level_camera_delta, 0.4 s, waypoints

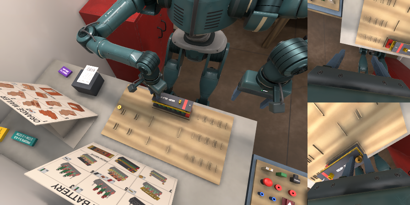R -61 590 331, 0 100 0, -71 0 70, 27. L 265 488 227, 0 100 0, -92 0 39, 80. Base. Camera 701, -10 89 44, 99 11 0

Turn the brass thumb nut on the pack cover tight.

R500500500500387500500 L499500500500502501500 B500500500
